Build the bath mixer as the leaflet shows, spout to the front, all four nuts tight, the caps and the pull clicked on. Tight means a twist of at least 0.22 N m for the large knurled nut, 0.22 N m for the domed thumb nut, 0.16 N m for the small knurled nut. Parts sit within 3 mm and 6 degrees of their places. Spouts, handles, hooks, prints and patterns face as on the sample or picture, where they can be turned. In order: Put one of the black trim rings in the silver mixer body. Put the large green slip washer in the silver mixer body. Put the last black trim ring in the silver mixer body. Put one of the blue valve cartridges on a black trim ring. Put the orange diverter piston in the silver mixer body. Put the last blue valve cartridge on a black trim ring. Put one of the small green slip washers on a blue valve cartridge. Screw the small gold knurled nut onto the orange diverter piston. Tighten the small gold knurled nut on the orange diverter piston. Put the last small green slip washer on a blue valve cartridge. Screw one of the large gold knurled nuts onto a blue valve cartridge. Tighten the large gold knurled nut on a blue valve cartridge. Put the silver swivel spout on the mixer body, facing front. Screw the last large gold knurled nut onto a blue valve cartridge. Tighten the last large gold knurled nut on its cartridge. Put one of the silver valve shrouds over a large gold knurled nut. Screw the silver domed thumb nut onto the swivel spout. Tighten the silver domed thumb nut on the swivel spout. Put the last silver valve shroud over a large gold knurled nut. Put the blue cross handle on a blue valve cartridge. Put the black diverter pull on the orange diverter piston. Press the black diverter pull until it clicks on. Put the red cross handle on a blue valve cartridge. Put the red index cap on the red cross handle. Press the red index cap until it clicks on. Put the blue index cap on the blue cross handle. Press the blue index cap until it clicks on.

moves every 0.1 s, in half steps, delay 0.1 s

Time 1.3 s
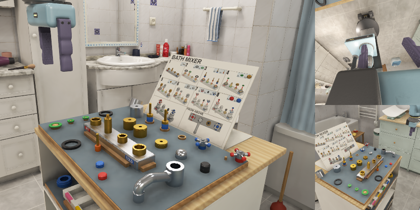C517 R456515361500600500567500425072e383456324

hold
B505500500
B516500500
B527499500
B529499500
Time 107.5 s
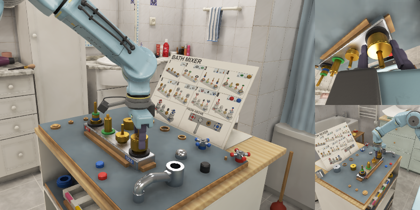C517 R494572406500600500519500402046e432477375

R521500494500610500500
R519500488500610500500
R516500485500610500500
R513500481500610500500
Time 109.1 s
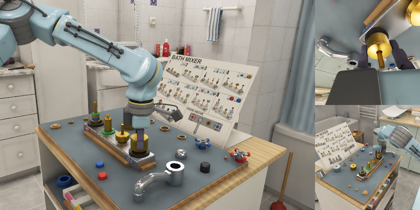C517 R495573394500600499496501600046e417498407

R498500501500514500500
R498500501500502500500
hold
hold
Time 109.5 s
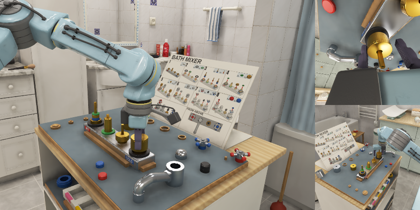C517 R494573394500600499508501600058e417499408

R503500497500478500500
R509500495500454500500
R518500497500432500500
R522500504500412500500
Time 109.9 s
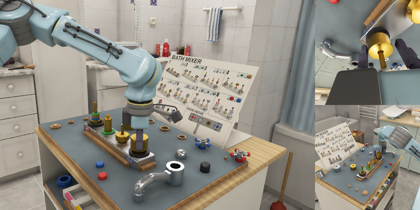C517 R496573393500600499485501599058e418496406

R522498510500396500500
R519498515500392500500
R516500518500390500500
R513500521500392500500
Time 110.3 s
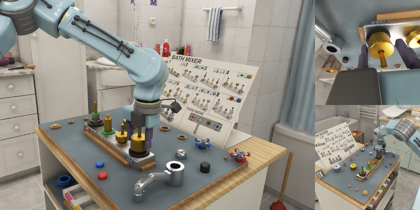C517 R500573396500600499419501559058e424489397

R507500523500392500500
R501500525500390500500
R495500525500390500500
R493500525500390500500
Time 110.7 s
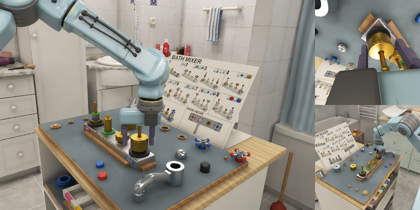C517 R501573402501600500405501469058e429484387

R488500522501392502500
R482500518500392500500
R479498513500390500500
R476500509500392500500
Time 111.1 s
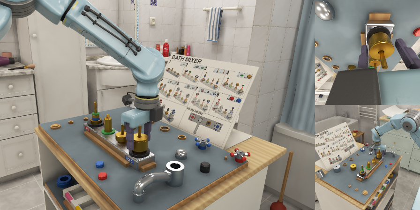C517 R498573406501600500449500414058e431481382

R476500505500390500500
R475500499500390500500
R475500493500390500500
R476500490500390500500
